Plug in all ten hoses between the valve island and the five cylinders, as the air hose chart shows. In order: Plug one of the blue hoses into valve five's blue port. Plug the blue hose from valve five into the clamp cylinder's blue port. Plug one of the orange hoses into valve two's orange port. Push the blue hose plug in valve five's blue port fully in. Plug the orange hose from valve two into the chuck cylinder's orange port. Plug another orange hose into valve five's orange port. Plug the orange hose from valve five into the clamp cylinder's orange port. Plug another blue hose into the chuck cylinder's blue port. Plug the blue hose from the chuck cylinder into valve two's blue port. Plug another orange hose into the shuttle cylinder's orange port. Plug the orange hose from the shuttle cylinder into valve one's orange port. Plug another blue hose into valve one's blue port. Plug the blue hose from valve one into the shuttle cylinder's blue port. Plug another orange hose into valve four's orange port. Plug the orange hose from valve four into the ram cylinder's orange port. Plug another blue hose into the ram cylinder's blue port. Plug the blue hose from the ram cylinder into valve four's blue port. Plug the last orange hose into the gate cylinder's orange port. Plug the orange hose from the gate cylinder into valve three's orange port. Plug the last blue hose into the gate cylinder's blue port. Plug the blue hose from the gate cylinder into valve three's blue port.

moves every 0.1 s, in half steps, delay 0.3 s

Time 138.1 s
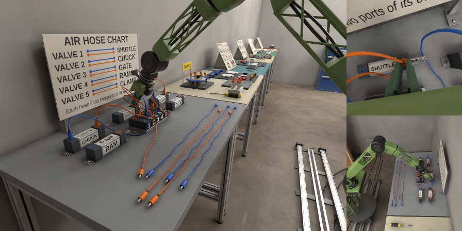C522 R451588483455586523545500589011e561465423

R504496498
R508486496
R516464490
R522440484
R530424476496504494500
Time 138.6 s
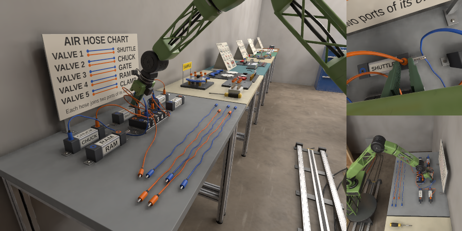C522 R452587483455586524546500589019e562465423

R534418468492510486500
R535422458488516478503
R535426448484522474500
R533434438482524474500
R533440428480522474500
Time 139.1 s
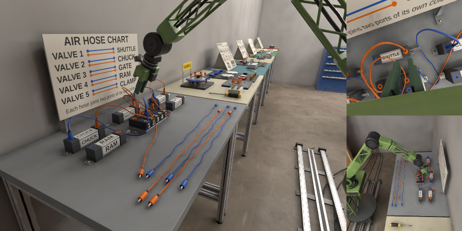C522 R459569477462590522550500586019e570455417

R531450420480522476500
R527460414478522476500
R525470408478524476500
R519480404476524478500
R519488400476522478500
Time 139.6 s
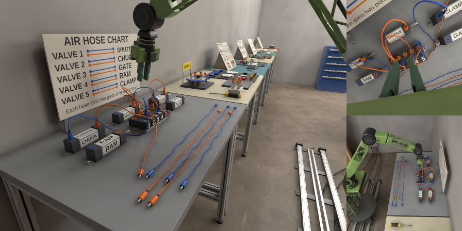C522 R468552457489599510568500573022e574448406

R517498400474522480500
R513506398472522480500
R513514400472524482500
R509522400472524484500
R509528402472522484500
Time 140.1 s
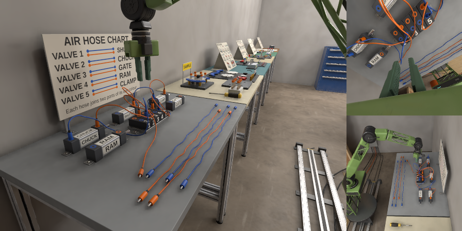C522 R474549431507599489582500557022e571449400

R507534404470522484500
R507540404470522486500
R507544410470524490500
R505552414470524490500
R505560420468524490500
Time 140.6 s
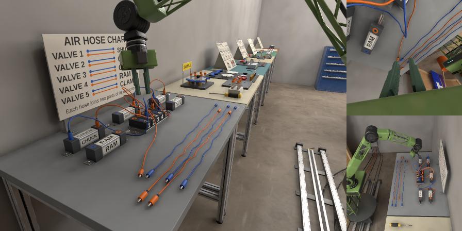C522 R476557406516592464592500539022e566451396

R503566424468522492500
R503570430468522494500
R503576438468524496500
R501574450472522496500
R500562466478518498500
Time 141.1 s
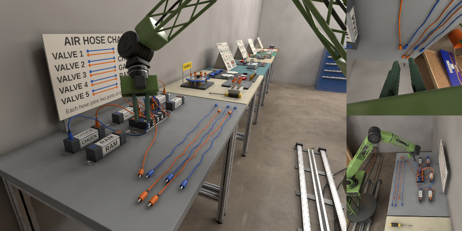C522 R477572385512577437598500519022e560457397

R500544478484512498500
R500524490490506500500
R500512494
R500504498498502500500
hold
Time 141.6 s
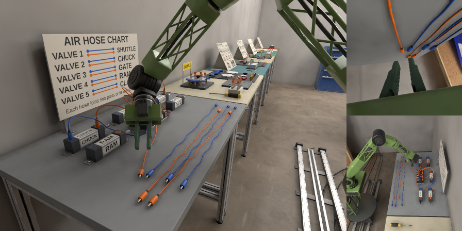C522 R478586377505564424600500506022e553464400

hold
hold
R498508482494504500495
R498514466486508500500
R497524456480510500500
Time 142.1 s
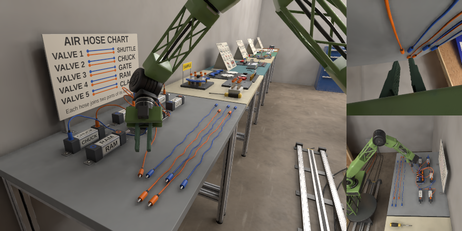C522 R478586376504564423600500505022e553464400

R499526460478510500500
R498530468484508500500
R500528482492504500500
R500520492
R500518498
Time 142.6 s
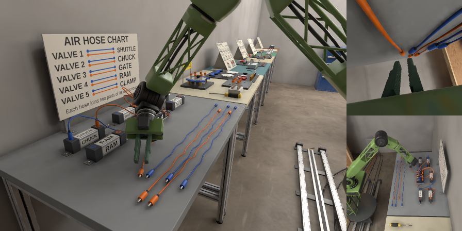C522 R477592367498552415600500498017e549468400

R500512500
R500506500
hold
R500500500500500500483
hold
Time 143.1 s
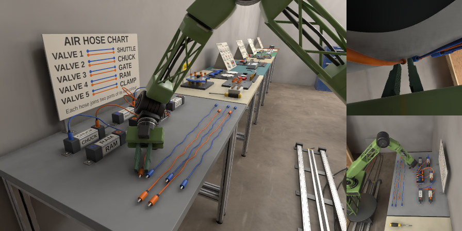C522 R477596366497550414600500497017e545472400

hold
hold
hold
hold
hold
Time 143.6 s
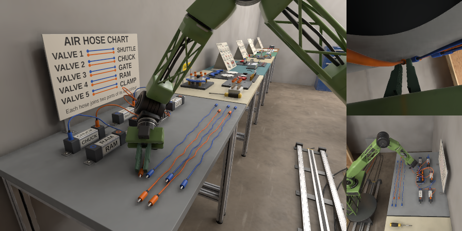C522 R477596366497550414600500497012e545472400

hold
R500478500502500500500
R500452502506496500500
R500422504516488500500
R496406508524482500500
R494394512528480502500
R492394516530480502500
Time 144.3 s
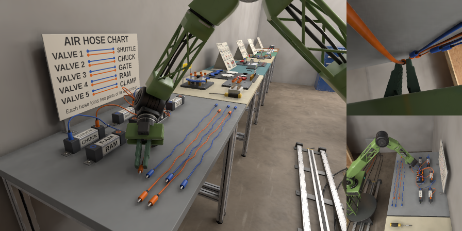C522 R477592366498552415600500498011e548469399

R488396520530478502500
R486396526528478504500
R482400534528478506500
R481400538528478506500
R477404544530478508500
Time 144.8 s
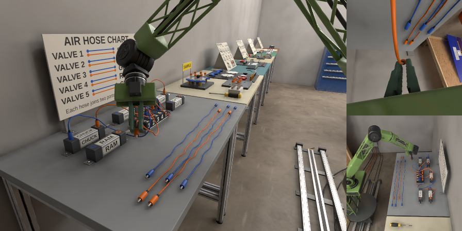C522 R475565370511572431599500516011e561454390

R475406554530478510500
R473410562528478510500
R471416570528478510500
R469424580528478512500
R471432590528478514500
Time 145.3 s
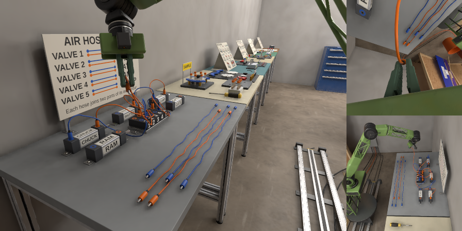C522 R470538381516588455594500535011e567448385

R471450604528476516500
R474470612528476516500
R480500616526476518500
R486530614526478520500
R495558602526478522500
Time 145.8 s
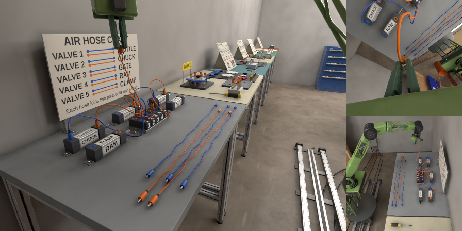C522 R462518403511598482585500553011e567449388

R499580584526476522500
R503596568524476522500
R505604554522478522500
R507608542520478524500
R506610534520478524500
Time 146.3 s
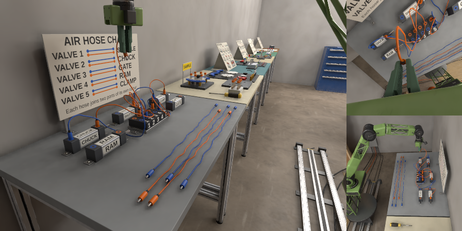C522 R459530432493599507570500571011e573446394

R504612526518478526500
R502612518516478526500
R500614514514480524500
R496610512512482522500
R496594508508490514500
